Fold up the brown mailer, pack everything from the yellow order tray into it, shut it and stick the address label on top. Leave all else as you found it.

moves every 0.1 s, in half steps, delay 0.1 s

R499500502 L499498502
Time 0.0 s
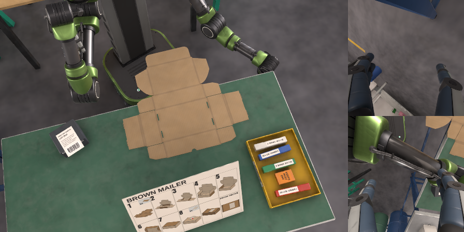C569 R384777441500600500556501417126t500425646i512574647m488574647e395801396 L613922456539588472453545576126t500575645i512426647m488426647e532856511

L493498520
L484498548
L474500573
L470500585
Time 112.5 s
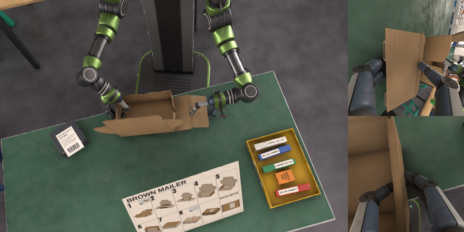C569 R421846385507589455400508501003t500483641i512503647m488504648e419790494 L510842385428565477434425498050t500534646i512467646m488467646e530790473

R507500500500516543500
R509500502501514536500i500488494m500485493
Rt500511496i500492496m500489495
Rt500510497i500491496
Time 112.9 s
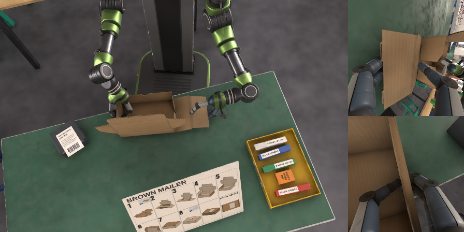C569 R422847385482588456402485509002t500485640i512504648m488505648e418790497 L510842385428565477434425498050t500534646i512467646m488467646e530790473

R499500502t500509497m500488495
Rt500512495i500489495m500486493
R499500502t500514494i500487494m500484492
Rt500511495i500490495m500487494
R499498502499502502500t500504499i500497499m500496499
R499496502499502504500t500499500i500501500m500501500
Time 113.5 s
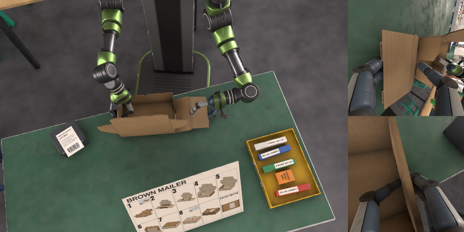C569 R422846385480588456402483510003t500484641i512504648m488505648e418790497 L510842385428565477434425498050t500534646i512467646m488467646e530790473

Rt500498500i500502500m500502500
R502496501499502504500t500497500i500503499m500503499
R508492503500498500500t500496500i500504499m500504499
R512490504501492496500t500483503i500517499m500517498
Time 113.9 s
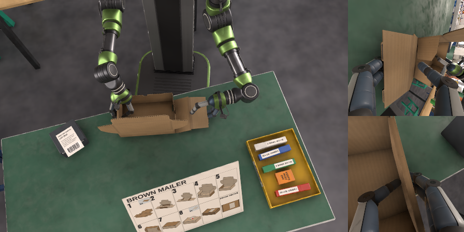C569 R422846385478587456403481511009t500481641i512507647m488508648e418790498 L510842385428565477434425498050t500534646i512467646m488467646e530790473

R516488505500486490500t500475504i500523499m500528498
R519488505500484487500t500471504i500527500m500531499
R519488505500484487500t500473502i500530500m500528500
R519492505500484487500t500473501i500532500m500528500
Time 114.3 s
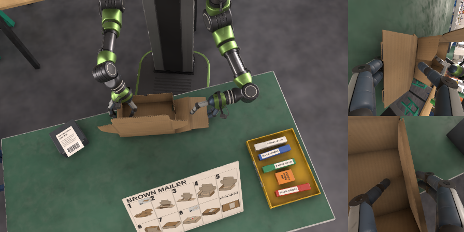C569 R425844385486588454401486503072t500449646i512536647m488540647e418790498 L510842385428565477434425498050t500534646i512467646m488467646e530790473

R512504504t500477500i500531499m500526499
R508520503i500520499m500519499 L499498502
R503528502501498498500t500492499i500511499 L498490503501496496500
R502528501t500499500 L494478505502492491500
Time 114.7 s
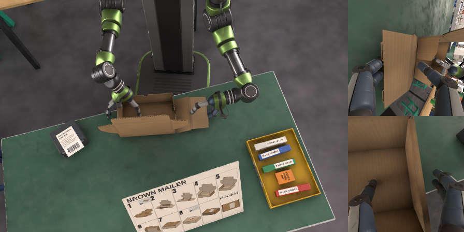C569 R427846386492589454401490499123t500426646i512566647m488566647e418790497 L510842385428565477433426498050t500534646i512467646m488467646e530790473

R500518503t500502500 L487456508504484485500
R499512504500500500500t500504500 L478434509505480481500
Rt500505500 L461414505504482478500
Rt500506501 L444402500506490479500
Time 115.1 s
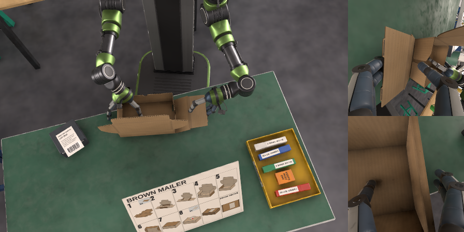C569 R427848385494588454400492498124t500426644i512567647m488567647e418790497 L507833386437573473427433489050t500534646i512466646m488467646e526790483

Rt500506501 L427402497504494485500
R498508503t500506502 L414408495503498490500i500501500
Rt500507502 L401424495
L401438495m500502500
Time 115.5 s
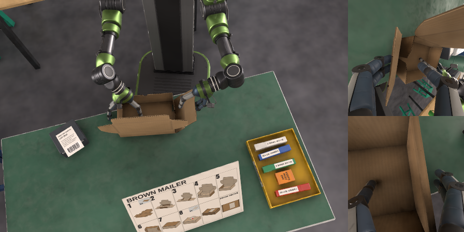C569 R427848385494588454400493498124t500427644i512567647m488567647e418790497 L497820385444578473422439486051t500534646i512466647m488465647e526790487

Rt500508503 L433458499499500502500
L480474500498500503500m500503500
L545494504498500506500
Rt500509504 L596508510497500508500m500504500
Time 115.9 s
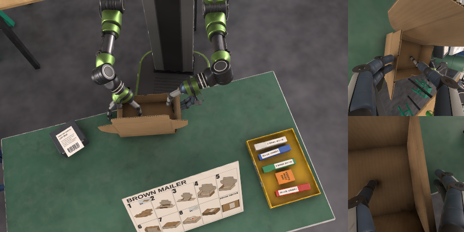C569 R428848385495588454400493498123t500427644i512567647m488567647e418790497 L488813384443578473422439487050t500534646i512467647m488466647e527790488

L625522517492498507500
L636532526488498503500
Rt500510503 L634538532484496501500
Rt500510503 L629538533484496498500m500500499
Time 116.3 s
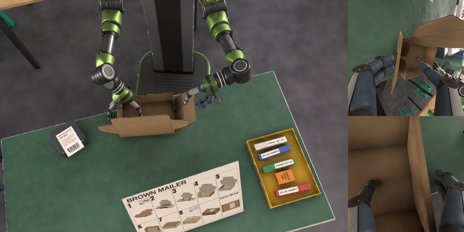C569 R428848386495589454400493498123t500428645i512567647m488567647e418790497 L506816387441575469424436489049t500534646i512467647m488468647e525790488

L591528526488496499500m500499500
Rt500510503 L549516515
L516506505
Lm500499500
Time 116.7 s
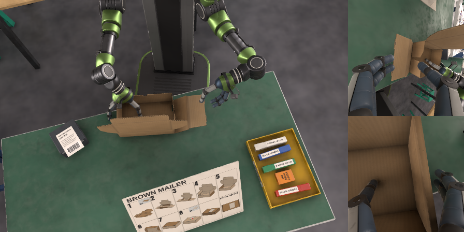C569 R428848386495588454400493498120t500430646i512567647m488567647e418790497 L521821390442572463424435491050t500534646i512467647m488468647e523790487

hold
hold
Rt500507502
L493522500505502504500
Rt500506502 L482564497513508512500
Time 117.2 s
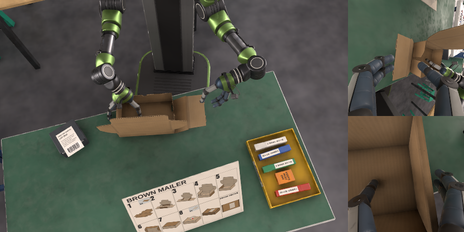C569 R428848386495588454400493498120t500431646i512567647m488567647e418790497 L521821390442573463424435491050t500534646i512467647m488467647e523790487

L465590496515510517500
L447588497511510516500
Rt500505502 L434548498507504508500
L428498498502502497500
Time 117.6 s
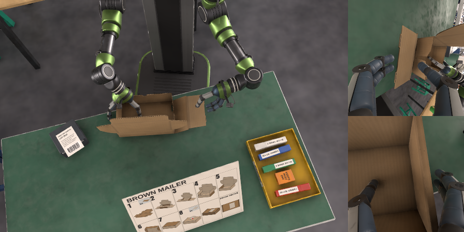C569 R428848386495589454400493498120t500431646i512567647m488567647e418790497 L513835390434570471430430490050t500534646i512467647m488467647e525790483

L425450496504498488500
L422420496503498482500
Rt500505502 L414408495505496484500
Rt500504502 L405410493504498485500
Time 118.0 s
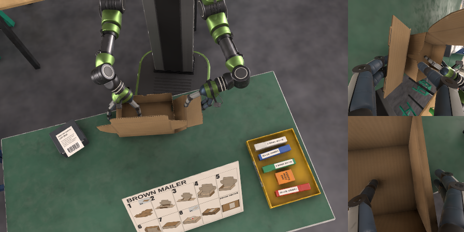C569 R427848386495588454400493498120t500430646i512567647m488567647e418790497 L501825389441576473424436488050t500534646i512467647m488467647e525790489

L395422493502498491500
Rt500504501 L385434493
L385462493
L389496494500500500500m500502500
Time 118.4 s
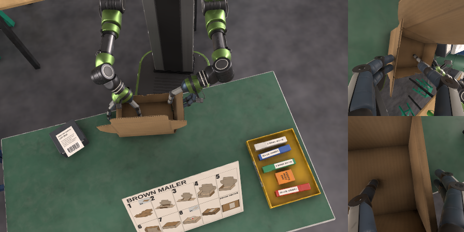C569 R427848386495588454400493498120t500430646i512567647m488567647e418790497 L483814388445579473421440486051t500534646i512467647m488465647e528790491

Rt500504501 L408522495501500498500
L430536497501500496500m500503499
Rt500503501 L473518499
L526482505499500504500
